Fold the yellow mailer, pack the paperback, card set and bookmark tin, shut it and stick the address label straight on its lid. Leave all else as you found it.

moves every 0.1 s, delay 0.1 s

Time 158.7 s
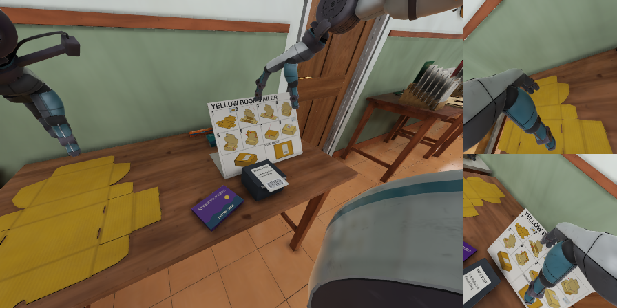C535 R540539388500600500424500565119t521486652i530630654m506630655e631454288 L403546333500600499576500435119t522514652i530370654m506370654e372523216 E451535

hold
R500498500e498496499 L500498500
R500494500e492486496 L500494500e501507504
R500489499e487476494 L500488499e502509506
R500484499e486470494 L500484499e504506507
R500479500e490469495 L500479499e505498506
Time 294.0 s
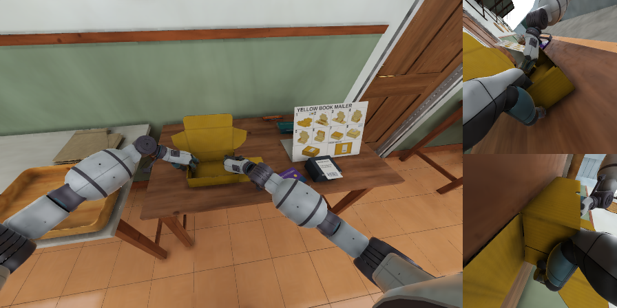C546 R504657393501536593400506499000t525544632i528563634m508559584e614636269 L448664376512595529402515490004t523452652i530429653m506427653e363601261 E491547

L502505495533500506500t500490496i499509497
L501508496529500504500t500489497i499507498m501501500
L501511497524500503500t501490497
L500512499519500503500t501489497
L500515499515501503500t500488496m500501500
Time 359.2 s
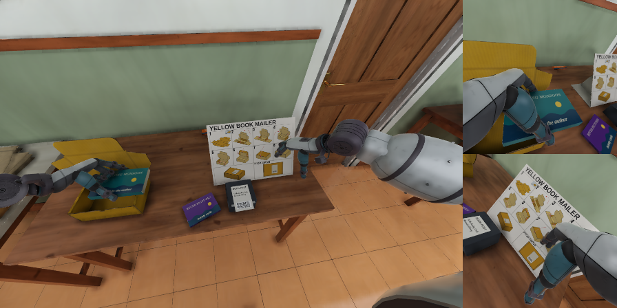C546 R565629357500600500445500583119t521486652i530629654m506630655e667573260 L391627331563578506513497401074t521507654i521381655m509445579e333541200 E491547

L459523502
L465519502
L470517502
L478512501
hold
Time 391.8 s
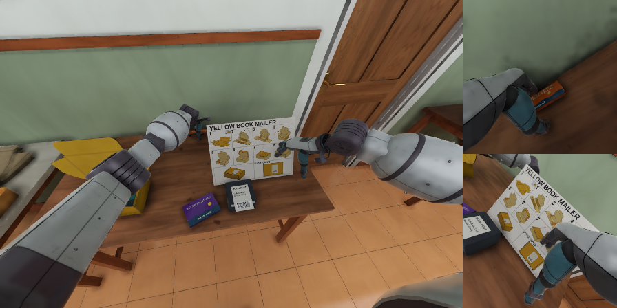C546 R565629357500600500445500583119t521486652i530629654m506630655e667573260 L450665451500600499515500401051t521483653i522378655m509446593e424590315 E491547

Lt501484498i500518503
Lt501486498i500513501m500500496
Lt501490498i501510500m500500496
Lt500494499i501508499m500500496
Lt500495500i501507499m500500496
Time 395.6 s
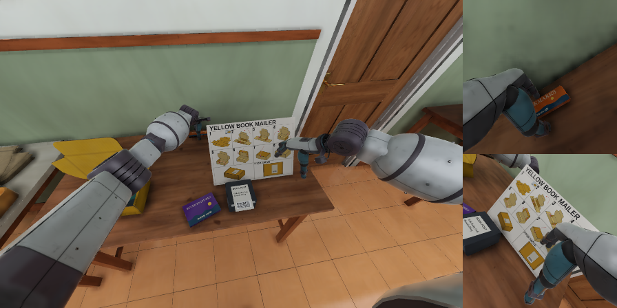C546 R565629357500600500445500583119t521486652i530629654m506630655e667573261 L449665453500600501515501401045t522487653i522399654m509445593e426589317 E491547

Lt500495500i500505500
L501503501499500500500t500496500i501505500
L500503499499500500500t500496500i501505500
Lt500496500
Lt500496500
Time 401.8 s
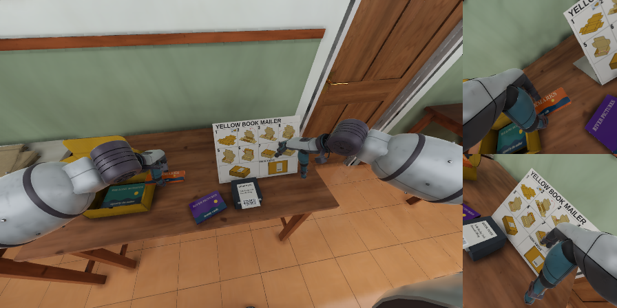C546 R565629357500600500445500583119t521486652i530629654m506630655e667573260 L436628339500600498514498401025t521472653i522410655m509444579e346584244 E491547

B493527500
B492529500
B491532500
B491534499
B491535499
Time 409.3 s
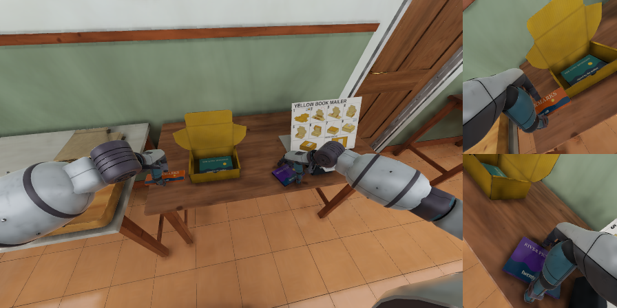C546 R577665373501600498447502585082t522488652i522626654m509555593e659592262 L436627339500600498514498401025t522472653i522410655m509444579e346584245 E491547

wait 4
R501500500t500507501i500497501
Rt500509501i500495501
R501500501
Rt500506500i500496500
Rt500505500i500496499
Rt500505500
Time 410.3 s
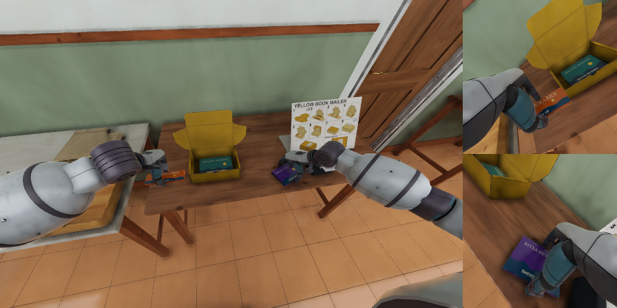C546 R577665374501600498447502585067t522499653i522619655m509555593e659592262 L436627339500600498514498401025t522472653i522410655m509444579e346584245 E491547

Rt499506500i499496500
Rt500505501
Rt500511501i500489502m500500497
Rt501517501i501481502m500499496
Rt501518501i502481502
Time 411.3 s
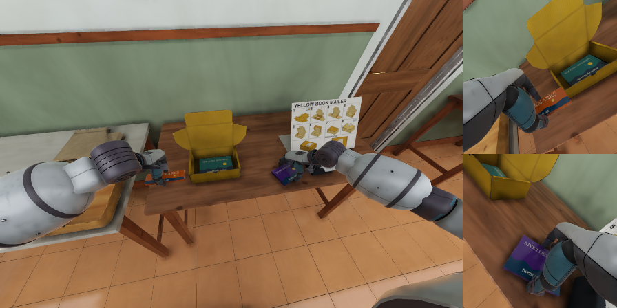C546 R577663373501600498447502585062t521502653i522616655m509554585e659591262 L436627339500600498514498401025t522472653i522410655m509444579e346584245 E491547

R500474500m500500496
R498461500
R494451500t501519500m500501497
R480450502500502500500
R460460503499505500500
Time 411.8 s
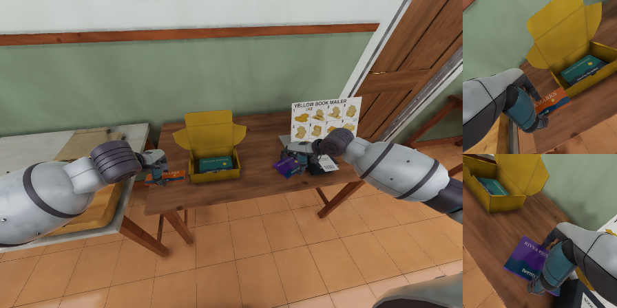C546 R574644374501600499447502585063t521502653i522616655m509555580e661585265 L436627340500600498514498401025t522472653i522410655m509444579e346584245 E491547

R440476503499508500500
R430490505500509500500
R428499505500508500500
R428502505500508500500e447542539
R428501504500508500500
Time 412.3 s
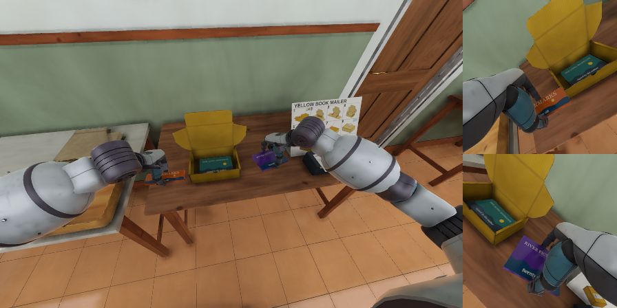C546 R541638376501600498460503592063t521502653i522616655m509555580e640605282 L436627339500600498514498401025t522472653i522410655m509444579e346584245 E491547

R427501504500509500500
R428501505501508500500
R429502505501508500500
R434502504500508499500
R439502503500507499500e441514525
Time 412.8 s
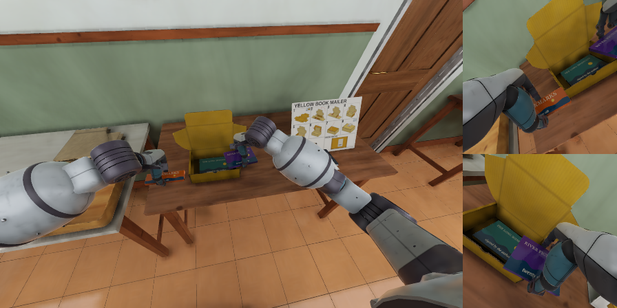C546 R506638378500600497474503597063t521502653i522616655m509555580e608620299 L436627339500600498514498401025t522472653i522410655m509444579e346584245 E491547

R446501503501506500500e449509521
R452501503501506500500e454507516
R459501502500505500500e459506512
R464499502501504500500e465503510
R475500501t502518501i500481502m500501499
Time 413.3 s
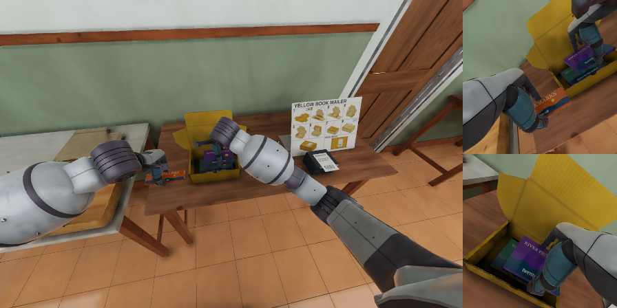C546 R482639379501600498483503599063t521502653i522616655m509555580e585624307 L436627339500600498514498401025t522472653i522410655m509444579e346584245 E491547

R488501500500501500500
hold
R501500500
R500499500501500501500
hold
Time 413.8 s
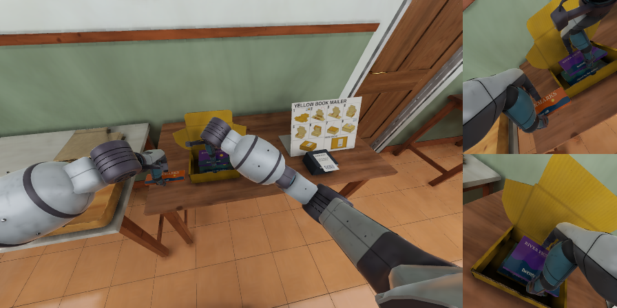C546 R479639379500600498484502599063t522502654i521616655m509556579e582624308 L436627339500600498514498401025t522472653i522410655m509444579e346584245 E491547

R500500500
R501501501
R502507506499501500500
R503514510
R502525508t500519500i501482501
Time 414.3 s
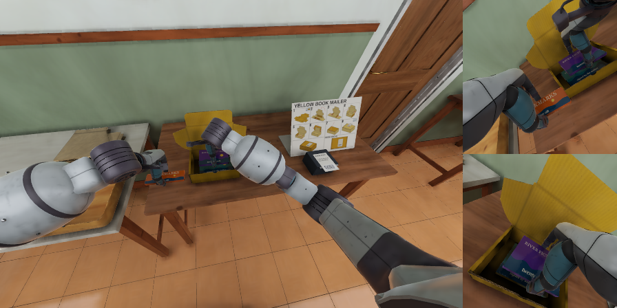C546 R479642381500600497485503599063t522502654i521616655m509556579e582624307 L436627339500600498514498401025t522472653i522410655m509444579e346584245 E491547

R501532503
R500533500
R500528500501500500500e503506492
R501523500
R501519499t500514500i501487501
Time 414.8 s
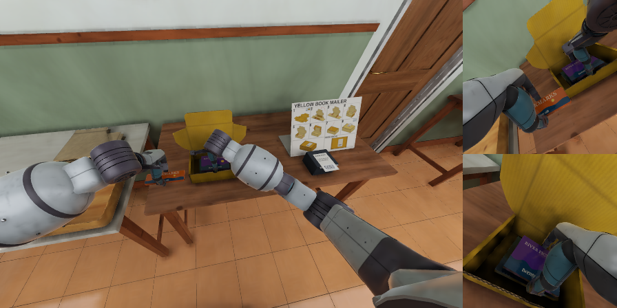C546 R480656382500600497485503599063t522502653i521615655m509556579e583628303 L436627339500600498514498401025t522472653i522410655m509444579e346584245 E491547

R500510500t500505501i500496501
Rt500499500i500501500
R500503500
hold
Rt500499500i500501500
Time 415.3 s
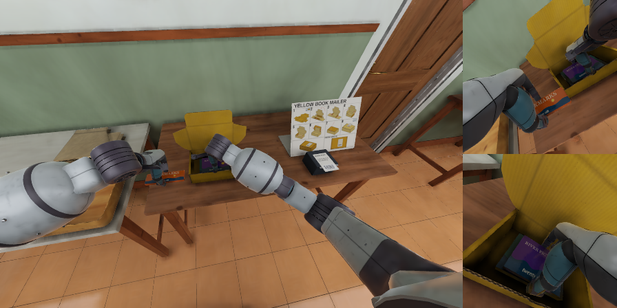C546 R480658382500600498485502599067t522499653i521617655m509556579e583629302 L436628339501600498514498401025t522472653i522410655m509444579e346584245 E491547

Rt500498500i500503500
Rt500493500i501505500m500499504
Ri501507499m500498508
Rt500496500i501506498m500498509
Ri501504498m500499509
Ri500501500m500500506
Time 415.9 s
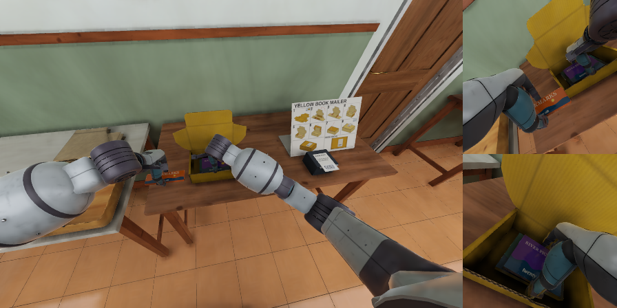C546 R480659382500600498485502599077t522493653i522625653m509554588e583629302 L436628339501600498514498401025t522472653i522410655m509444579e346584244 E491547

Ri500499501
Ri500496502m500501502
Ri500496501
Rm500500501
R500492500
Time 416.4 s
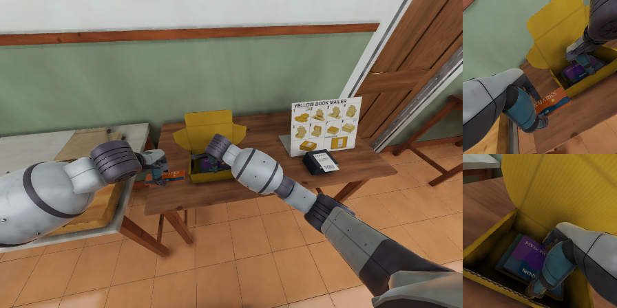C546 R480659382500600498485502599075t522493653i522623655m509555592e583629302 L436627339500600498514498401025t522472653i522410655m509444579e346584245 E491547

R500479500i499499500
R503463499t500497500i500503500 L507501506
R508453497500499500500t500494499i500506499e506486514 L519505517
R525456492501497500500t500494499i500507499e524486507 L533509530
R548470486501495500500e548489492 L542512539
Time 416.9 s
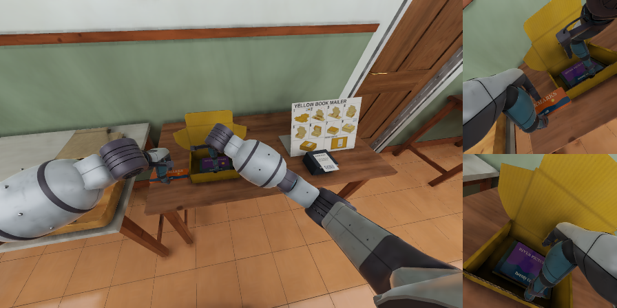C546 R484641381500600499484501599082t522488653i522628653m509554593e587624306 L443629346501600498514498401025t522472653i522410655m509444579e352589253 E491547

R566481480502494500500e567490477 L548512543
R571485476502493501500e575486469 L550512543
R570485475502492501500e576481465 L547511541501499500500
R569486476502492501500e575475462 L542512538
R565486478502493501500e572470461 L537511534
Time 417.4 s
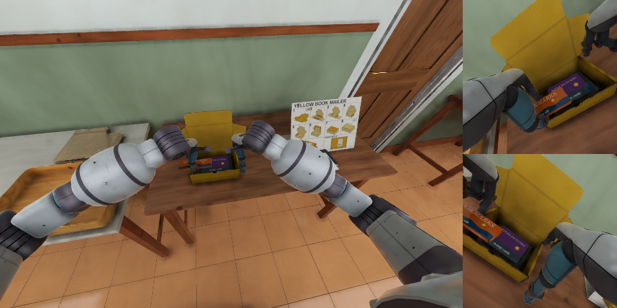C546 R517633370499600504472496596085t522486652i522630653m509554593e622617291 L465636366501600497514497401025t522472653i522410655m509444579e373600277 E491547

R561487480502494501500 L533509531
R555488482501494500500 L529507526
R549490484501495500500 L525506523
R541491486501495501500 L517504516
R534493487501496501500 L508503508
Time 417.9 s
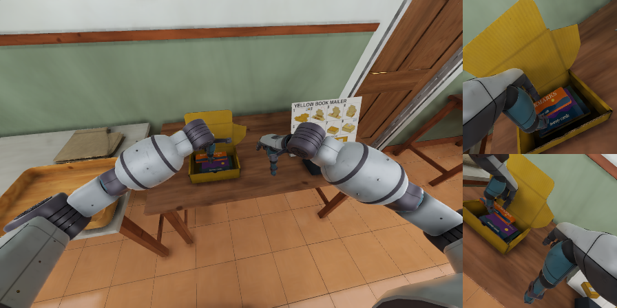C546 R543627362497600507463492592085t522486652i522630653m509554593e650599273 L479639379501600497514497401025t522472653i522410655m509444579e388604289 E491547

R524494491 Le501497502
R511497495500499500500
hold
R500502501
L500500500
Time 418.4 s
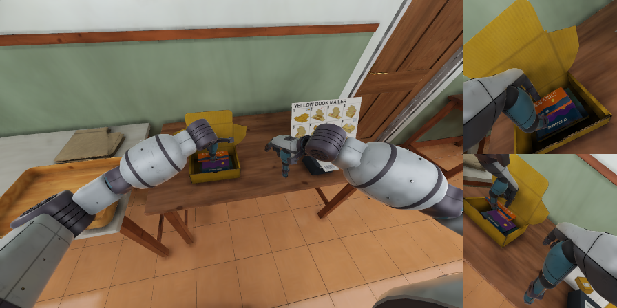C546 R549626360497600508461491592085t522486652i522630653m509554593e657591267 L480640379501600498514498401025t522472653i522410655m509444579e388603289 E491547

hold
hold
hold
hold
hold
hold
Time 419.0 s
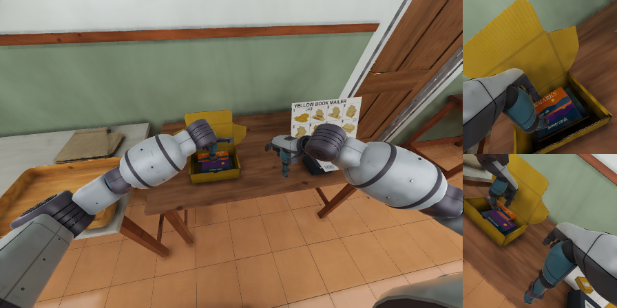C546 R549626360497600508461492592085t522486652i522630653m509554593e657591267 L480640379501600498514498401025t522472653i522410655m509444579e388603289 E491547

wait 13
L501505505500499500500
L502511510
L502521509
L501526504
L500527500
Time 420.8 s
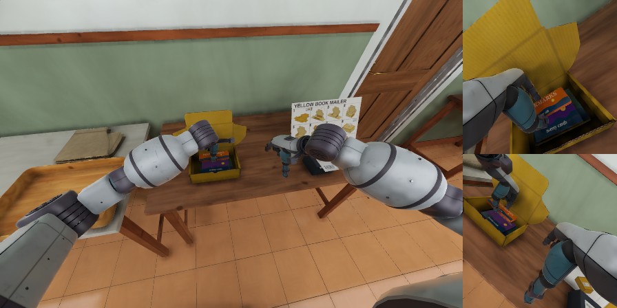C546 R549626360497600508461492592085t522486652i522630653m509554593e657591267 L481645382501600498515498401025t522472653i522410655m509444579e391606289 E491547

L500522500e501506496
L500518500500500500500
L500516500t501487498i502513498
L500509500t500496499i500504499
L500503500t500501500i500499500
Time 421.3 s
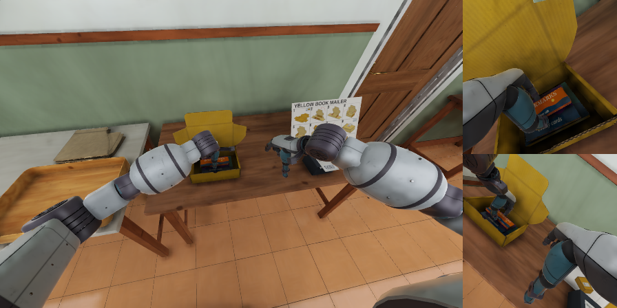C546 R549626360497600508461492592085t522486652i522630653m509554593e657591267 L481656382501600498515497401025t522473653i522410655m509444579e391609287 E491547

hold
R500500500 Li500499500
Lt500501500i500499500
Lt500502500i499497500
Lt500507500i499492500m500501504
Lt500510500i499489500m500502508
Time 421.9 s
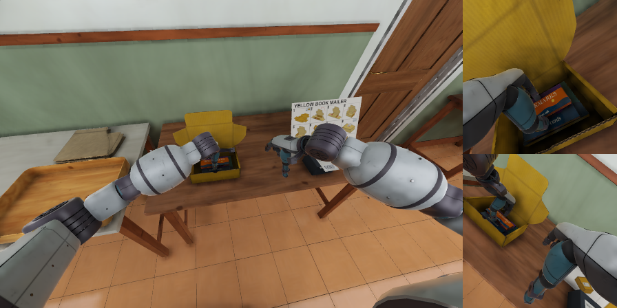C546 R549626360497600508461492592085t522486652i522630653m509554593e657591267 L481656382501600498515498401031t521477653i521406654m509444579e391609287 E491547

Lt500507500i500489500m500502509
Lt500503500m500501509
Li500496500m500500506
Lm500499504
Li500501500m500499502
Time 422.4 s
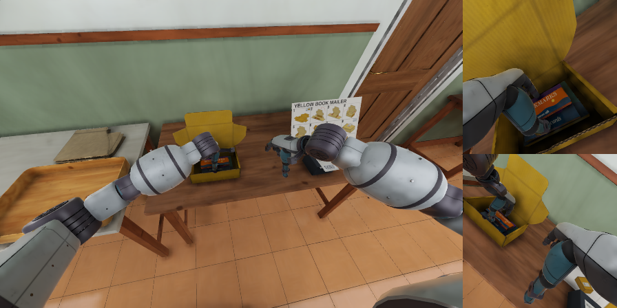C546 R549626360497600508461492592085t522486652i522630653m509554593e657591267 L481656382501600498515498401043t521484653i521395654m509446591e391609287 E491547

Li500505500
Lm500500501
Li500505500
Li500504500
hold
Li500502500
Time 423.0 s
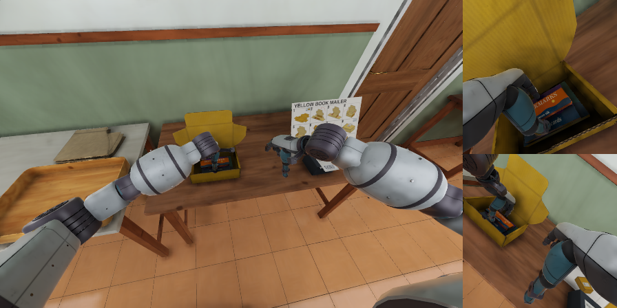C546 R550626360497600508461492592085t522486652i522630653m509554593e657591267 L481656382501600498515498401040t521484653i521401654m509446593e391609287 E491547

Li501502500
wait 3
Li500500501
hold
Li500499500
Ri502500501m499501512
Ri505500501m498511536
Ri507500501m497544556
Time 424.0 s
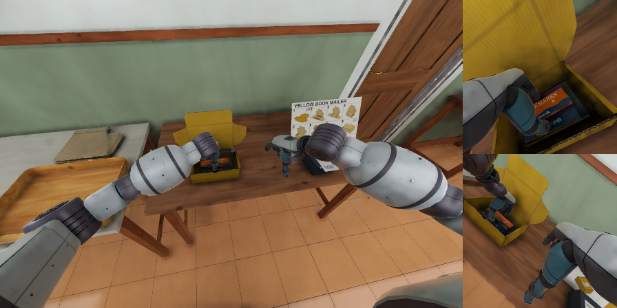C546 R549626360497600508461492592085t522486652i523630653m508554599e657591267 L481656382501600498515498401039t521484653i522402655m509446593e391609287 E491547

Ri506500501m498570548
Rm499563525
Li499499500
Rm500514499
Li499498500
